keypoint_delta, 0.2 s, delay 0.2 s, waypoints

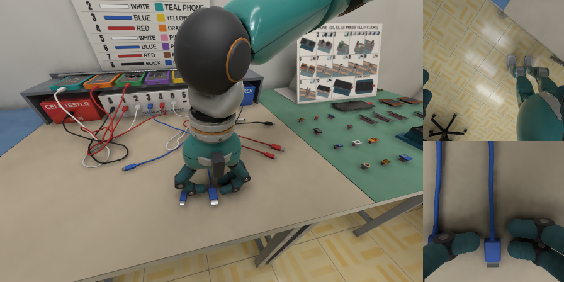R 2 257 160, 0 100 1, 98 -1 19, 24, tips 0 -21 129, 12 21 130, -12 21 130. L -401 -234 -157, 0 100 0, 70 0 72, 126, tips 0 75 145, 12 -74 147, -12 -74 147. Base. Head -46 39. Camera 256, 0 63 78, 100 0 0

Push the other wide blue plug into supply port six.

R499503500507500501493500499t500504501i500496501m500496501 L500499501500499500500500500 B500500500 E501500
